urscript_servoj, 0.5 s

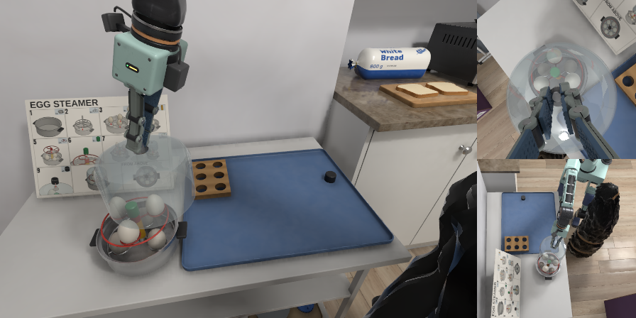R joints 21 49 37 63 -34 53 16, 759 -27 318, 39 0 -92, -1 -100 0, 13. Torso joints 366. Base. Camera 485 306 544, 21 -79 -57, -97 -25 0
servoj([0.3669, 0.8590, 0.6411, 1.1073, -0.5964, 0.9327, 0.2774])
rq_move(231)
set_torso([0.366])
set_base([0.000, 0.000, 0.0000])

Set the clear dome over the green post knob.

servoj([0.3007, 0.9494, 0.6190, 0.9571, -0.6083, 0.9601, 0.2641])
rq_move(254)
